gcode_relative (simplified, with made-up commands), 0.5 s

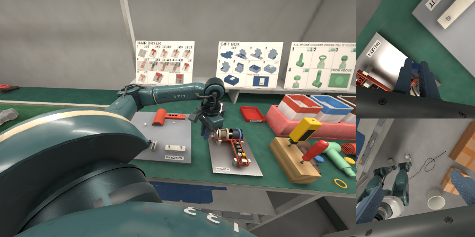R 281 -308 374, 0 0 -100, 0 -100 0, 110. L 412 243 144, -1 0 -100, 31 95 0, 13. Base. Head 47 39. Camera 88 63 520, 53 57 -63, 73 -68 0

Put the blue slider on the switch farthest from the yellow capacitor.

T2 G91 G1 X92.2 Y-68.1 Z-1.4 A-0.1 B0.1 C-21.4 S0.0
